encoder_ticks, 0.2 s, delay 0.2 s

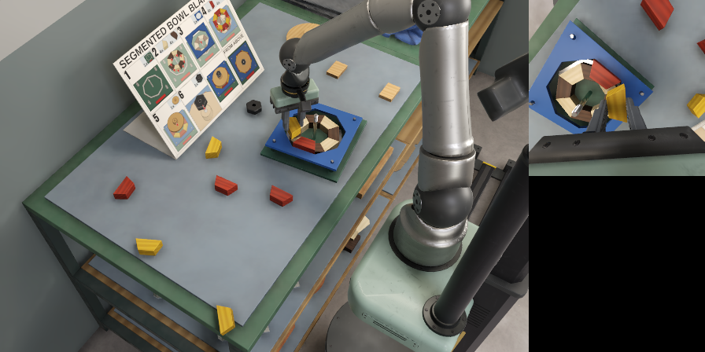R joints 50 26 42 117 -23 46 44, 462 -110 106, -1 1 -100, 61 79 0, 29. Torso joints 496. Camera -18 739 1162, 34 -50 -80, -84 -55 -1
2613,2340,2524,3383,1785,2571,2545,29,496

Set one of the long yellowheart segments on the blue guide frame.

2607,2343,2516,3385,1773,2565,2549,18,496
